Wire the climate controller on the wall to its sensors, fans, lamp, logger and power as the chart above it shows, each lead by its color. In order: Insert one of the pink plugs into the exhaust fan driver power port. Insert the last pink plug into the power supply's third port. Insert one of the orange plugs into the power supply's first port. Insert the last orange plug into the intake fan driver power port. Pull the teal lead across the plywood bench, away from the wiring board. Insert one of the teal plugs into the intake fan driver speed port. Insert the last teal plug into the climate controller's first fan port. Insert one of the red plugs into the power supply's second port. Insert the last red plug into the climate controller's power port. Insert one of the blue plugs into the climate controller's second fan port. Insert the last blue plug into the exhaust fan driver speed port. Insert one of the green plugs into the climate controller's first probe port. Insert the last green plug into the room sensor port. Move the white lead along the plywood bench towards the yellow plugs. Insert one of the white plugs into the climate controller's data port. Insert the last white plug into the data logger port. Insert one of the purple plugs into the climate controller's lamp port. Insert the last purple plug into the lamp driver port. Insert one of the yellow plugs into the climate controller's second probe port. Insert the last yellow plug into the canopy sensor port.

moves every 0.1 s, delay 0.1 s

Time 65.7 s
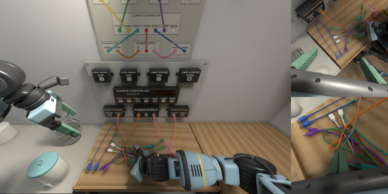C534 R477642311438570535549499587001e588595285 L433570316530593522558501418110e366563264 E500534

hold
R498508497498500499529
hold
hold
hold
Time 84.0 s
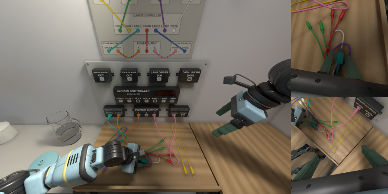C534 R566571316471594521559501580110e637547258 L498640314556580522485536408031e396600272 E500534

L500489500
L500482500
L500478500
L500480500
L500483500
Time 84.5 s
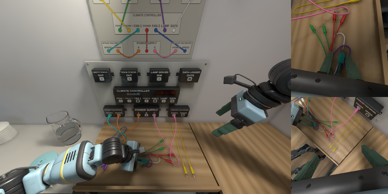C534 R566571316471594521559501580110e637547258 L498633313555580522485536408032e396598274 E500534

L500491500
hold
hold
L501501500495500500500
L501502500490499501500
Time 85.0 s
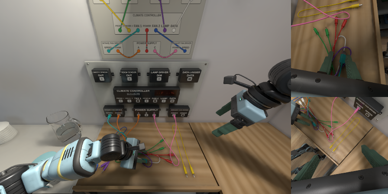C534 R566571316471594521559501580110e637547258 L498629313555580522485536408032e396596275 E500534

L501503501483499502500
L501504501478498502500
L502505501475498502500
L502507500475498502500
L501512500482499502500
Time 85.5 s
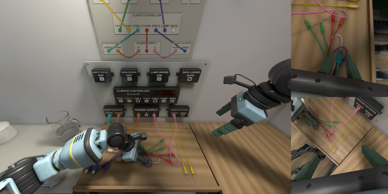C534 R566571316471594521559501580110e637547258 L499631314552585496487504401032e402594281 E500534

L501517500490500501500
L500518500
L500516500499500500500
L500514500
L500513500
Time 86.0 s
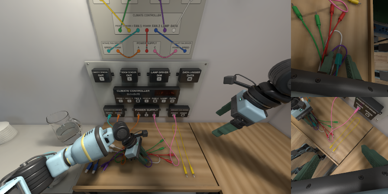C534 R566571316471594521559501580110e637547258 L499638314551584481487485402032e407597282 E500534

hold
L500503500500499500497
hold
hold
hold
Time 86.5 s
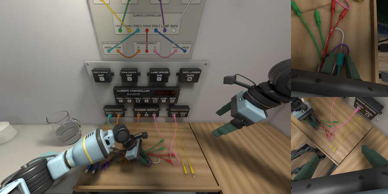C534 R566571316471594521559501580110e637547258 L499641314552584481488486402029e407598281 E500534

hold
L500502500
L500501500500500501490
L500500500500500501490
L500500500500500500490
L500500500500500500491
L500500500500500500491
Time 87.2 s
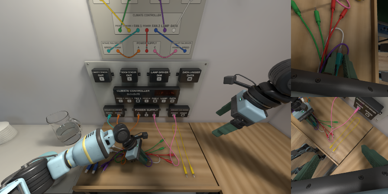C534 R566571316471594521559501580110e637547258 L499641314551584481488485402019e407598281 E500534

L500500500500500500495
L500500500500500500495
L500500500500500500495
L500499500
L500491500
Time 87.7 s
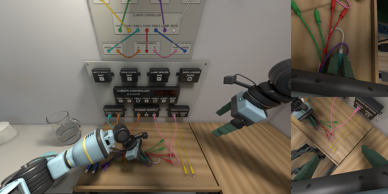C534 R566571316471594521559501580110e637547258 L499641314551584481488486402010e407598281 E500534

L500483500e497492506
L500481500e497490507
L500483500
L500489500
hold
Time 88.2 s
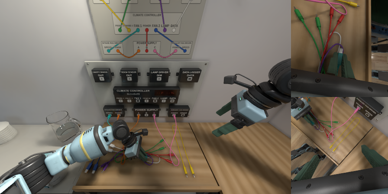C534 R566570316471594521559501580110e637547258 L499634314551584482488486402010e406594283 E500534

hold
hold
L500493492
L500485483
L499475472499499500500
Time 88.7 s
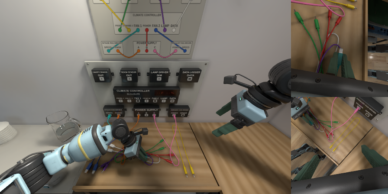C534 R566570316471594521559501580110e637547258 L499631311551584482488486402010e405594283 E500534

L499468465496496500500
L497470473489489500500
L496477486483482500500
L496484497480478499500
L497489504480476497500
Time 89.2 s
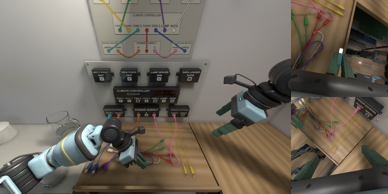C534 R566570316471594521559501580110e637547258 L498617299555581478508469405010e400592281 E500534

L497490507481476495500
L496490508482476493500
L497490508482476492500
L497490508483477490500
L497490509484477488500
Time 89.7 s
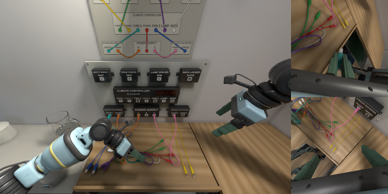C534 R566570316471594521559501580110e637547258 L496611303573566481540437433010e394595274 E500534

L497490510485476487500
L497489511486476486500e485508476
L496488511488476485500
L495488511489477484500
L495489511490477483500
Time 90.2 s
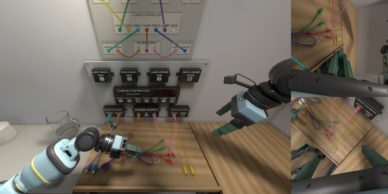C534 R566570316471594521559501580110e637547258 L494605308591542504541413472010e386600262 E500534

L495489512492476482500
L494488513494476481500
L493488517496476481500
L492488522497477481500
L492488531498481484500
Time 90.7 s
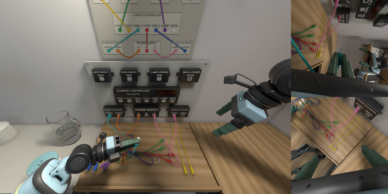C534 R566570316471594521559501580110e637547258 L491599316591513540516401497010e384608246 E500534

L493490540499485488500
L495493545500491493500
L496495546500495497500
L497496545500498499500
L497497542
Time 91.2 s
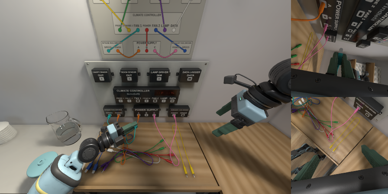C534 R566570316471594521559501580110e637547258 L488595338582500557500400500010e394614248 E500534

L498497534
L498498525
L499499513
hold
hold
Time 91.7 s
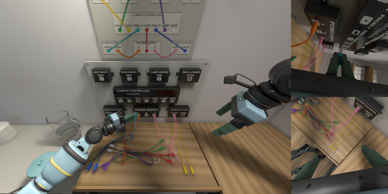C534 R566570316471594521559501580110e637547258 L488593352582500557500400500010e397610260 E500534

hold
hold
L501495505
L502490511499500500500
L503485515
L503484516498500500500
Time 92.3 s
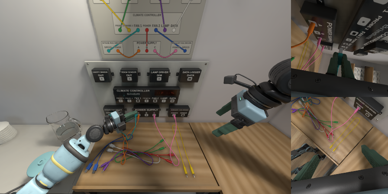C534 R566570316471594521559501580110e637547258 L488591354582500557500400500010e398609262 E500534

L503486516
L502489515
L502493513
L501496511
L500499506
